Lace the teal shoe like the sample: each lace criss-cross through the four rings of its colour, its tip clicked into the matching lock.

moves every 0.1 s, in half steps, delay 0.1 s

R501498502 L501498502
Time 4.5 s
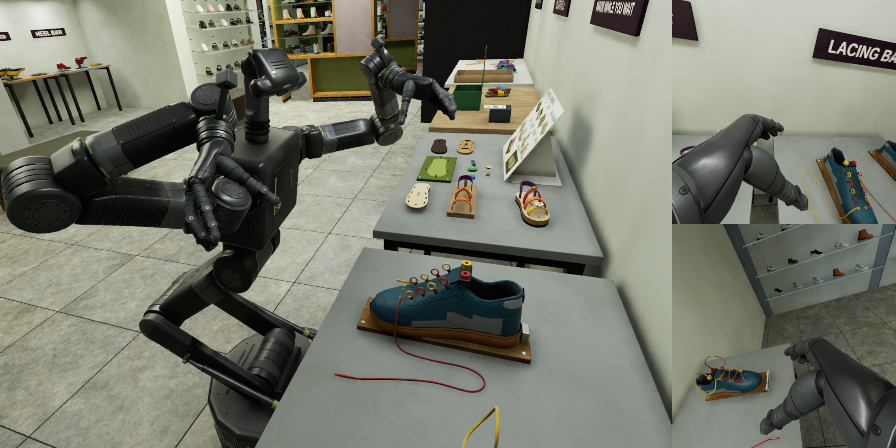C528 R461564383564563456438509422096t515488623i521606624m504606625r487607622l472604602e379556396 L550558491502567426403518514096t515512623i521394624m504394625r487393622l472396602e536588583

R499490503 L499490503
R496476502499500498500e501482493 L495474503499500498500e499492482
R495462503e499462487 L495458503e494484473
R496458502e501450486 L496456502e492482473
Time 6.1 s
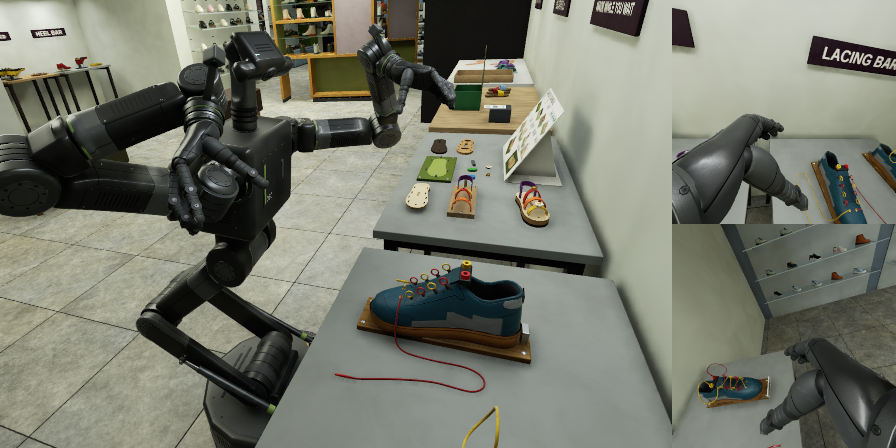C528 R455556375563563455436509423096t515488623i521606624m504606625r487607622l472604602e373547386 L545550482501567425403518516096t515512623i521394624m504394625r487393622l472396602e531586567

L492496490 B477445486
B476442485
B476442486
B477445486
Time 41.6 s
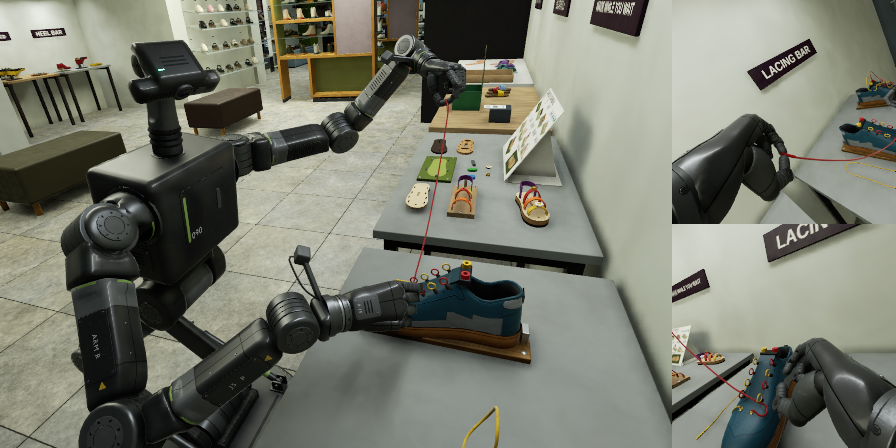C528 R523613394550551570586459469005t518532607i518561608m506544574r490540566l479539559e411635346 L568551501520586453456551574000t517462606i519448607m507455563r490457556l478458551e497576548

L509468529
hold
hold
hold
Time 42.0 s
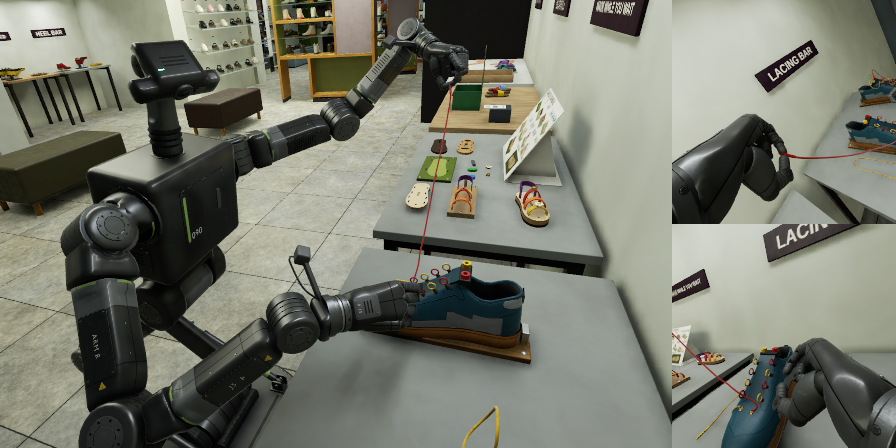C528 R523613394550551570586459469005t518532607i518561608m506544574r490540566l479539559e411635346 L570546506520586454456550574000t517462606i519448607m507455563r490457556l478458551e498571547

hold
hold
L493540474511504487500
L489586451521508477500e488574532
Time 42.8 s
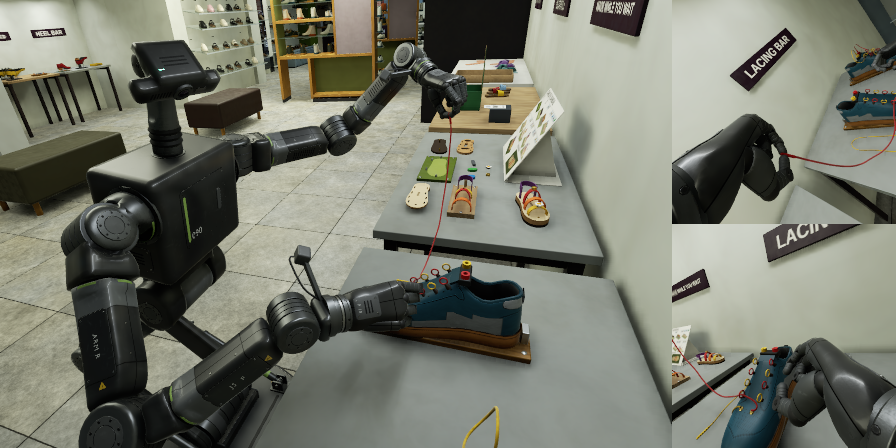C528 R523613394550551570586459469005t518532607i518561608m506544574r490540566l479539559e411635346 L568569495536588469470542586000t517462606i519448607m507455563r490457556l478458551e494589554

L483618436530510467500
L483618436529512470500
L483618436529512470500
L483618436529510470500
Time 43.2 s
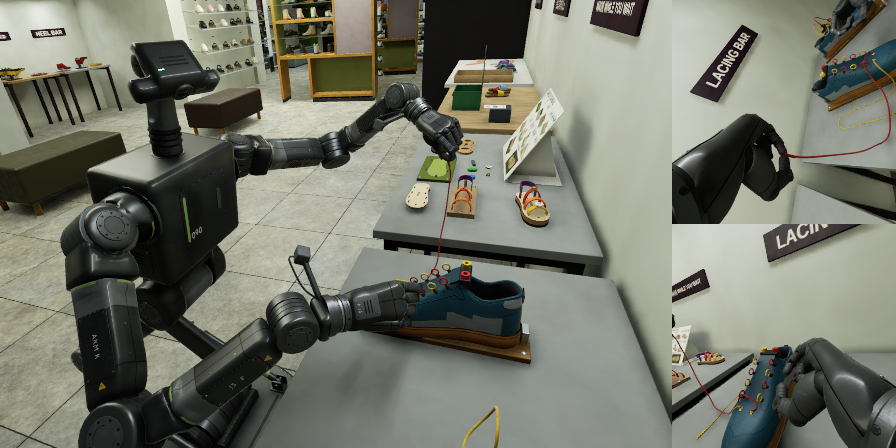C528 R523613394550551570586459469005t518532607i518561608m506544574r490540566l479539559e411635346 L566592483553583484484529595000t517462606i519448607m507455563r490457556l478458551e490600557

L483620436530510467500
L483620436530510467500
L481618440527510471500
L474614446525508475500
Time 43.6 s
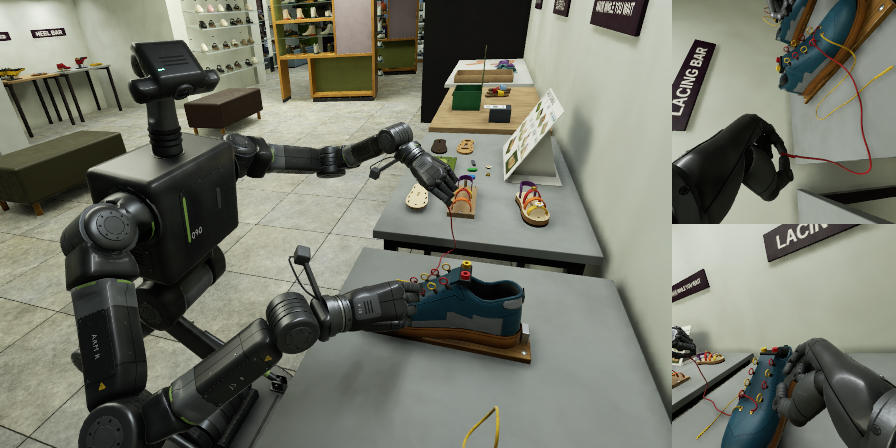C528 R523613394550551570586459469005t518532607i518561608m506544574r490540566l479539559e411635346 L564615471569572495495511599000t517462606i519448607m507455563r490457556l478458551e488610555

L458604461519506480500
L441592476511504487500
L429576491
L423566497
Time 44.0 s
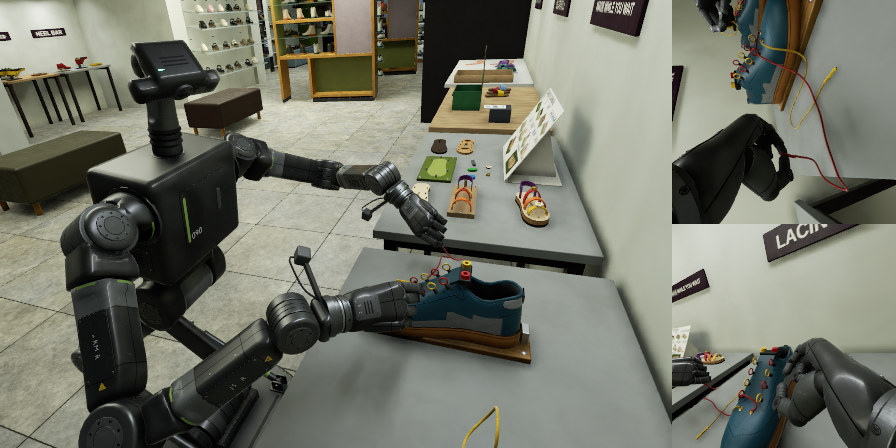C528 R523613394550551570586459469005t518532607i518561608m506544574r490540566l479539559e411635346 L556635465577564500500500600000t517462606i519448607m507455563r490457556l478458551e482619555

L432546501
L441532501
L453520501
L459514500
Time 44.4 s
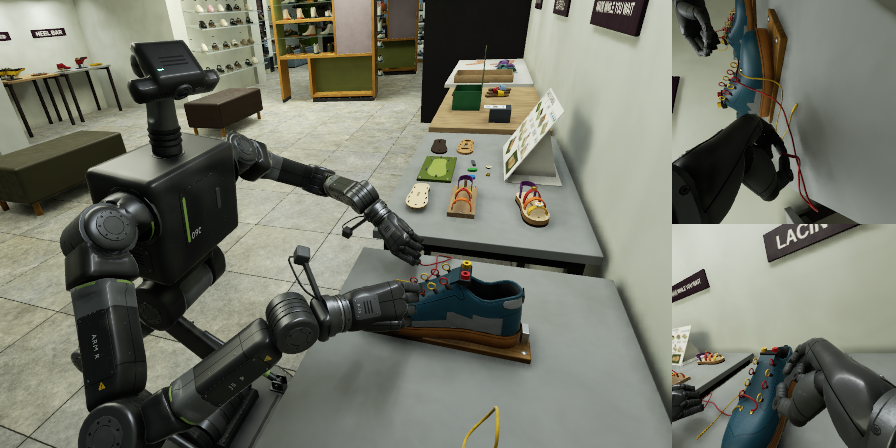C528 R523613394550551570586459469005t518532607i518561608m506544574r490540566l479539559e411635346 L543644465577564500500500600000t517462606i519448607m507455563r490457556l478458551e476623559

L475506500
L488500500
hold
Lt501493497i501506497m500499499
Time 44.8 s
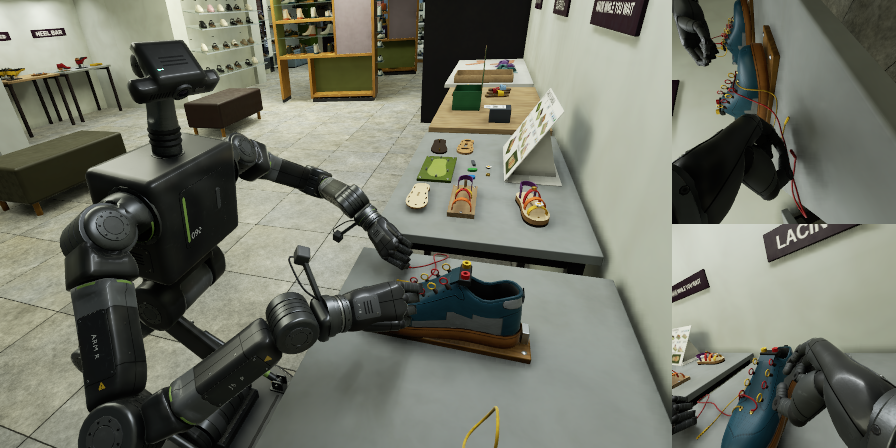C528 R523613394550551570586459469005t518532607i518561608m506544574r490540566l479539559e411635346 L539646465577564500499500600000t518461605i520450606m507455563r490457556l478458551e475624559

hold
hold
L500498500501500502500t500497498i500501498m500501503r500501502l500501501
L500498500500500509500t500503501i499494500m500501506r500501504l501502505
L503500501500500525500t500507501i498489501m500502507r500504507
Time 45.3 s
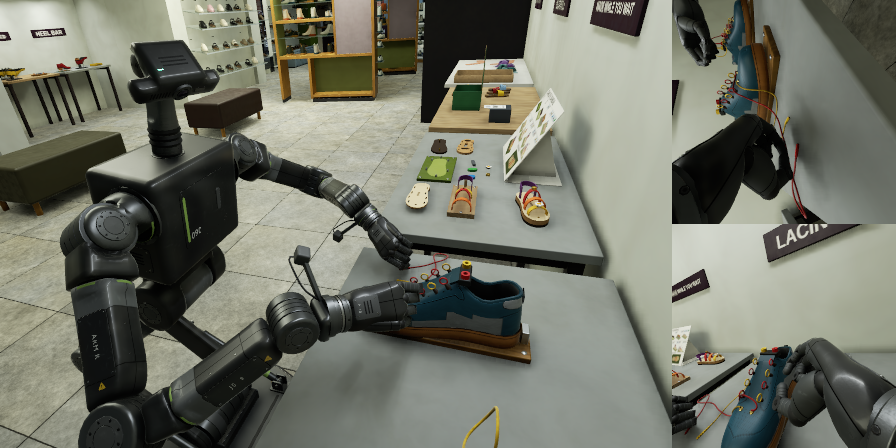C528 R523613394550551570586459469005t518532607i518561608m506544574r490540566l479539559e411635346 L539646465576565500499500600000t517460605i519449607m507455564r490457557l478459551e475623559

L505502502501500543500t500508501i498490501m500501509r500502508l501501507
L511502503501500556500i499493501
L512502500500500562500
L512502500499500564500l500500501
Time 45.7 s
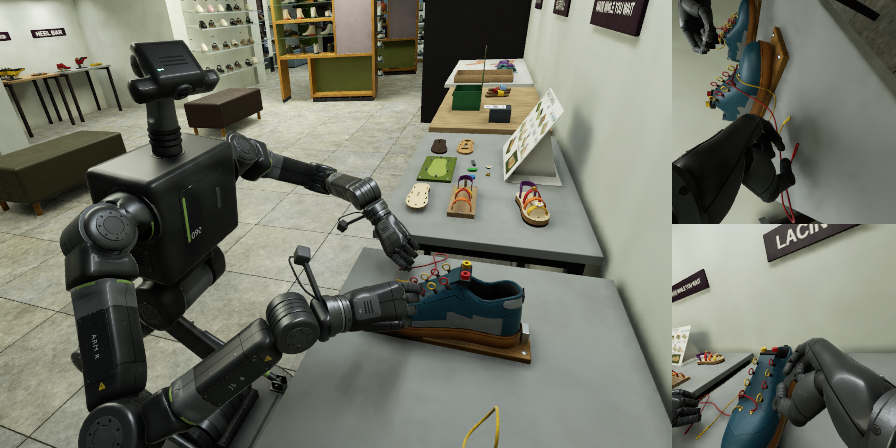C528 R523613394550551570586459469005t518532607i518561608m506544574r490540566l479539559e411635346 L540647465554584501499499600005t517468606i518438608m507457573r490460565l479461559e482618555

L510504501498500567500r500500501
L510504501498500567500
L509506500500500562500
L506502499499500539500
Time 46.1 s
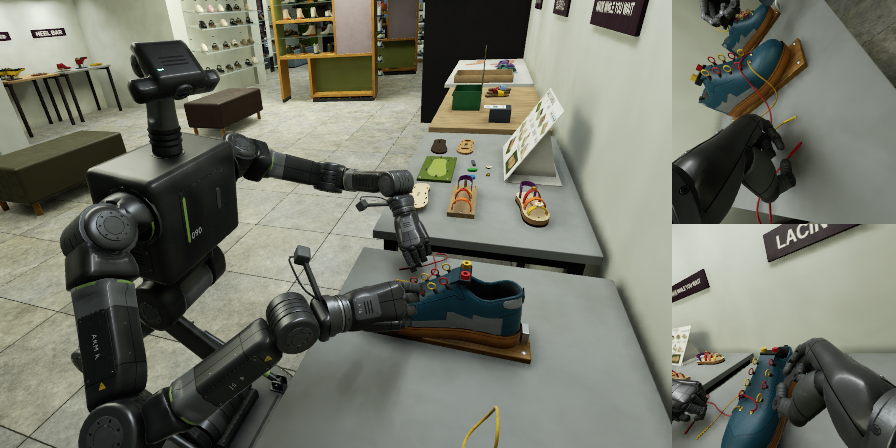C528 R523613394550551570586459469005t518532607i518561608m506544574r490540566l479539559e411635346 L541649465513599500500500600006t517468606i518438608m507457574r490460566l479461559e490616545

hold
L498498501499500503500
hold
hold
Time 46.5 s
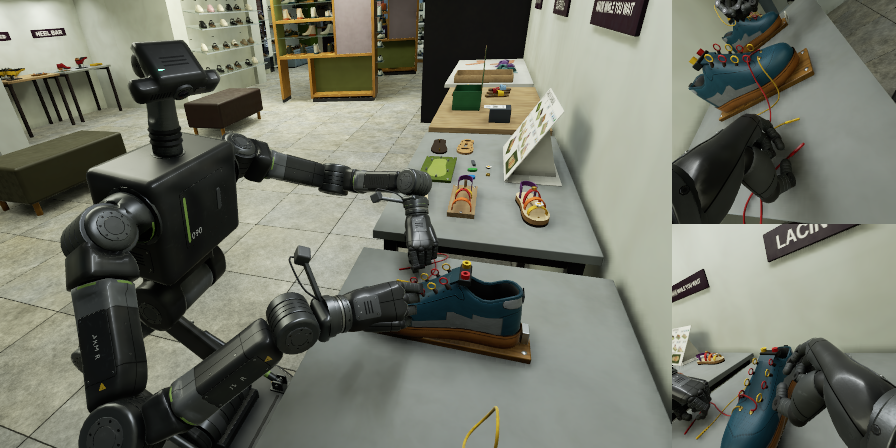C528 R523613394550551570586459469005t518532607i518561608m506544574r490540566l479539559e411635346 L541650465500600500500500600006t517468606i518438608m507457574r490460566l479461559e491616543

hold
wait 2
L494498501500496500500
L489498501500486500500
L488496502500478500500
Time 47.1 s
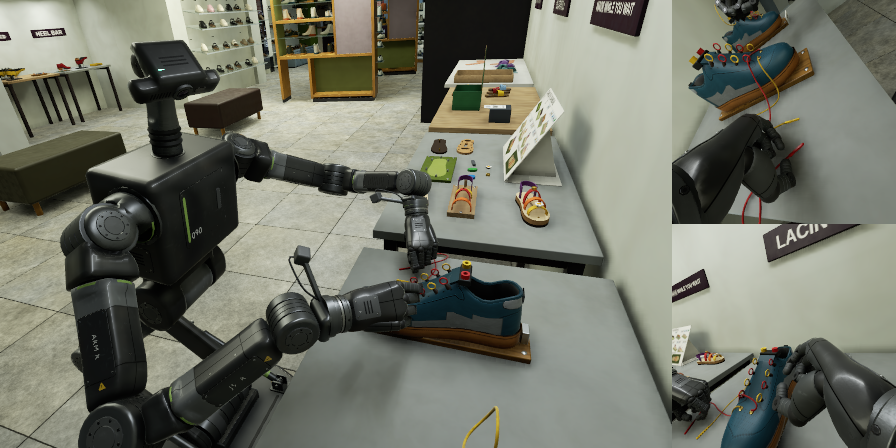C528 R523613394550551570586459469005t518532607i518561608m506544574r490540566l479539559e411635346 L540650465500600500494500600006t517468606i518438608m507457574r490460566l479461559e491617544

L485496502500474500500
L489498501500480500500
L493502499
L497504499
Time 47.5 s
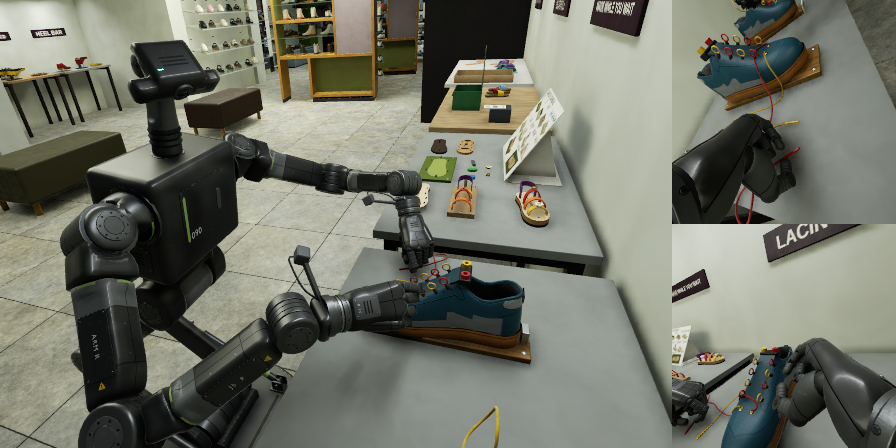C528 R523613394550551570586459469005t518532607i518561608m506544574r490540566l479539559e411635346 L538650465500600500484500599006t517468606i518438608m507457574r490460566l479461559e489617547

L498506501
L498506501
L498506501
L498506501502498499500
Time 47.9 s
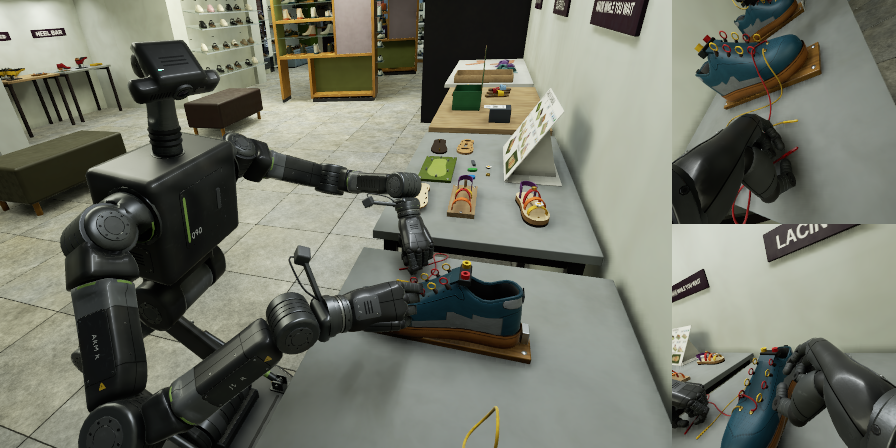C528 R523613394550551570586459469005t518532607i518561608m506544574r490540566l479539559e411635346 L538651465500600500484500599006t517468606i518438608m507457574r490460566l479461559e488618547

L498506501
L498496501500500500500
hold
hold
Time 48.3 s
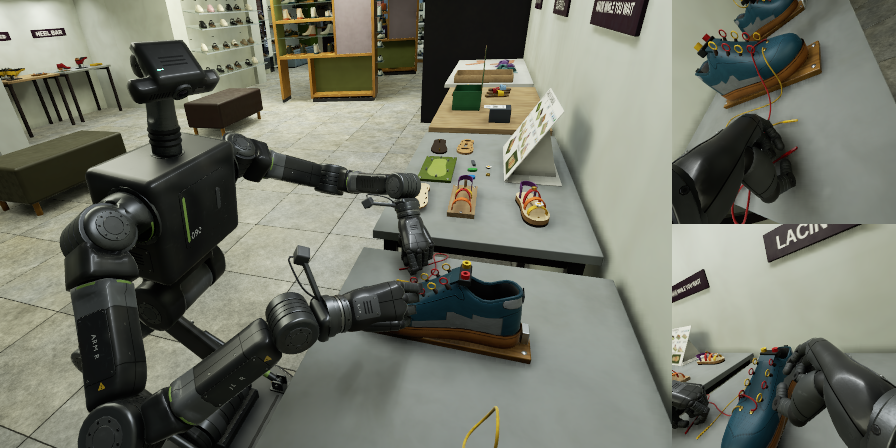C528 R523613394550551570586459469005t518532607i518561608m506544574r490540566l479539559e411635346 L538651465500600500483500599006t517468606i518438608m507457574r490460566l479461559e488618547

hold
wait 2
Lt500495500i500505500
hold
Li501505500
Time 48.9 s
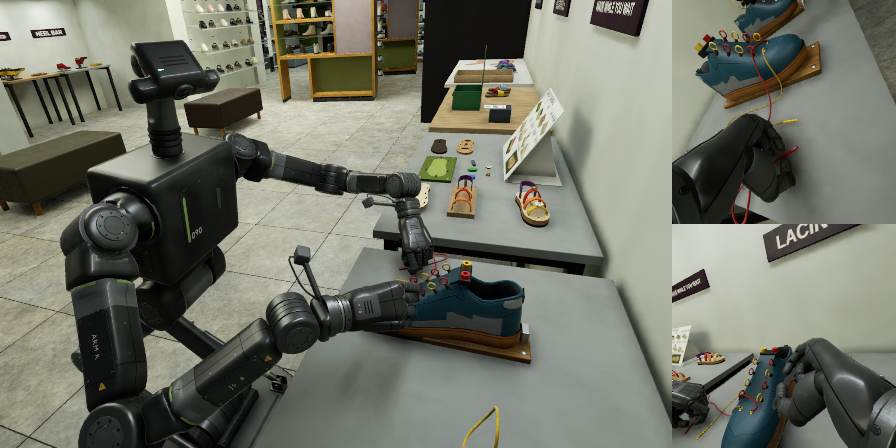C528 R523613394550551570586459469005t518532607i518561608m506544574r490540566l479539559e411635346 L538651465500600500483500599001t517465606i518441608m507457574r490460566l479461559e488618547

Li501505500
Lt500499500i501505500
Lt500499500i500505500
Lt500498500i500504500
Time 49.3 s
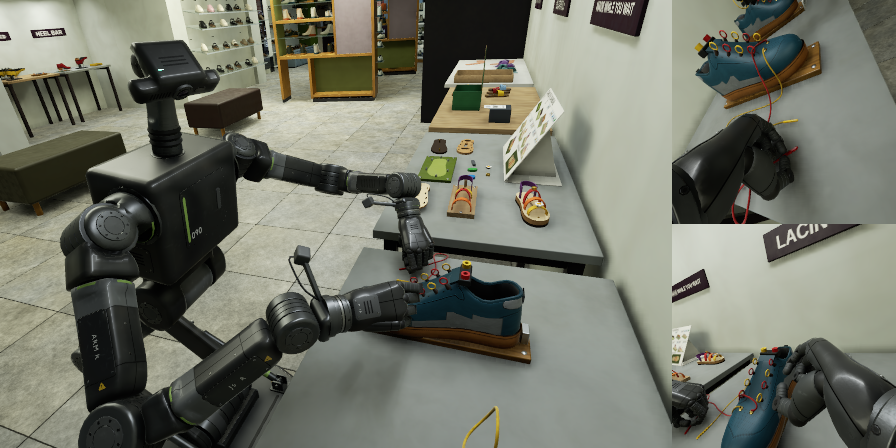C528 R523613394550551570586459469005t518532607i518561608m506544574r490540566l479539559e411635346 L538651465500600500483500599000t517463606i519447608m507457574r490460566l479461559e488618547

L497500499t500497500
Lt500500499i500501499
Lt501497498i501503498m499500499r500500498l500500499
L498502501t501495496i501505496m500500497r500500497l500500497
